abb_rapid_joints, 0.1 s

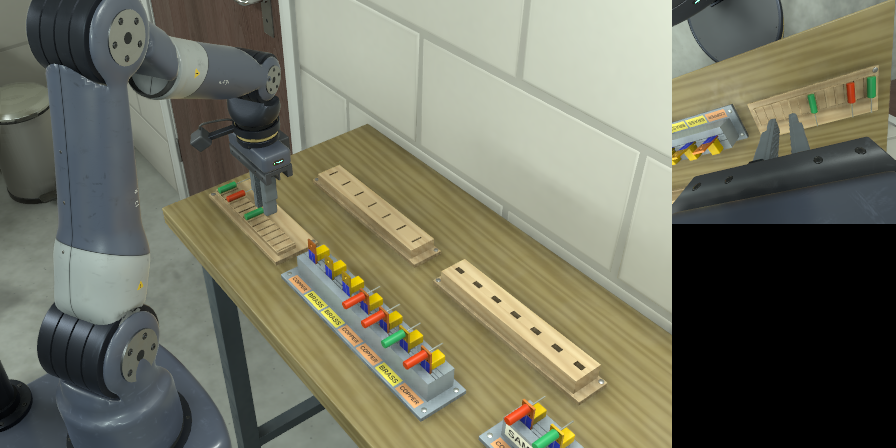R joints -25 22 97 0 62 30, 409 163 74, -1 -1 -100, 8 100 -1, 17. Torso joints 463. Base. Camera -112 -703 827, 47 62 -62, 77 -63 -4
MoveAbsJ [-25.0,21.9,97.2,-0.1,61.5,29.9], vmax, fine, tool0;
g_MoveTo 16.9;
Set_torso [463.2];
Set_base [0.0,0.0,0.0];

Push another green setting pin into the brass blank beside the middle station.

MoveAbsJ [-29.1,25.8,94.6,0.1,59.8,33.9], vmax, fine, tool0;
g_MoveTo 16.3;
